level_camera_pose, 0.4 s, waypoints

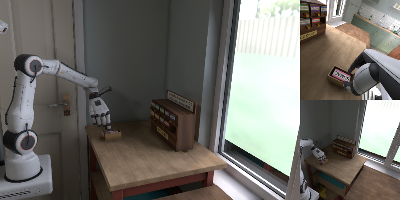R -237 534 1377, 20 98 8, 37 0 -93, 21, tips 21 37 177, 21 95 178, 9 64 89, -14 60 80, -31 59 72. Base. Camera 600, 1 25 97, 100 -3 0
R441634594520598508537500407021t500500500i500500500m500500500r500500500l500500500 B500500500

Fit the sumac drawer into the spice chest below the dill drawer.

R440634594528595511537500407038t500488500i500512500m500497513r500497509l501497509
